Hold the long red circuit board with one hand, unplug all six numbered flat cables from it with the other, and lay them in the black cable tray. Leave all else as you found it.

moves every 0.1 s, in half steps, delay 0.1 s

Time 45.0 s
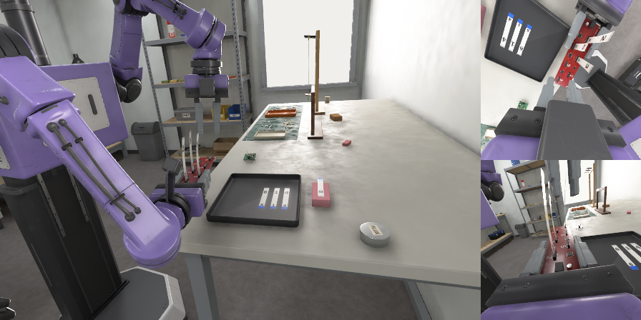C522 R470560385513500599599500487049e414493345 L476538400494600494400493497028e425451460

L461502437510534487500e499512470
L475518437e518522468
L487520452e521520476
L493514473500502500500
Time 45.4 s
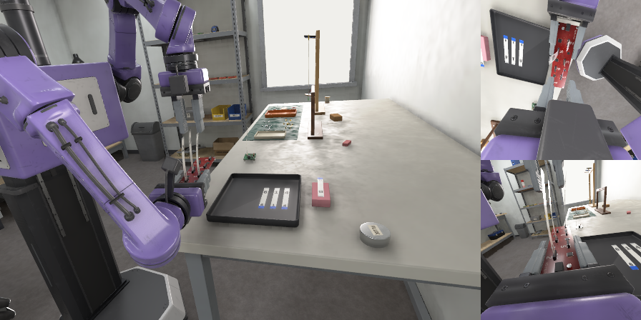C522 R470560385513500599599500487049e414493345 L469538391500600500401500515028e426454455

hold
hold
hold
hold
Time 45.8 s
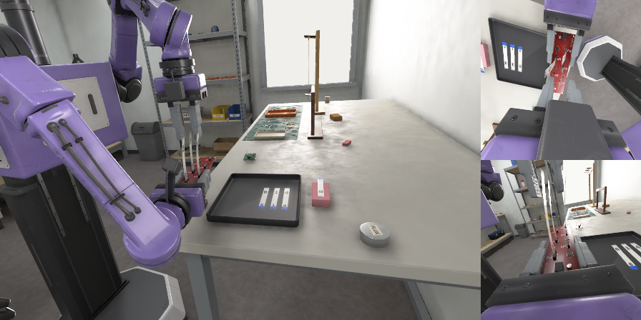C522 R470560385513500599599500487049e414493345 L469539389500600500401500515028e427454455

L500500500500500500472
hold
hold
hold
